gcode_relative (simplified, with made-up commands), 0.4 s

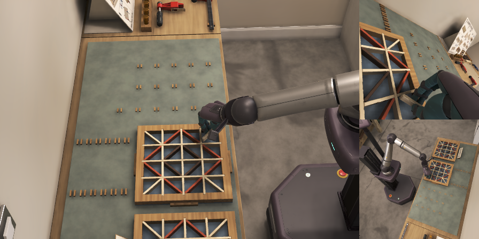R 554 67 58, -3 -11 -99, 69 -72 6, 1, tips 15 38 124, 24 54 125, 7 55 125, -11 43 56, -22 41 51. Base. Camera 658 1020 1254, -1 -64 -77, -100 3 -2

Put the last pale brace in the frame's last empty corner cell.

G91 G1 X2.6 Y2.9 Z-5.5 A1.7 B-1.6 C0.0 S0.0
